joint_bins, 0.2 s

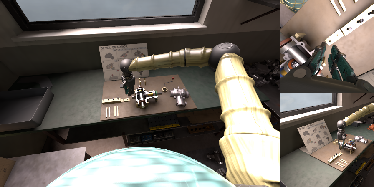R joints 95 21 72 99 93 73 -56, 703 61 92, -2 0 -100, 73 68 -1, 18. Torso joints 706. Base. Head -2 49. Camera 129 -2 732, 66 -2 -75, -3 -100 0

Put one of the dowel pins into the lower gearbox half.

123 124 126 124 123 126 118 40 129 128 128 128 128 128
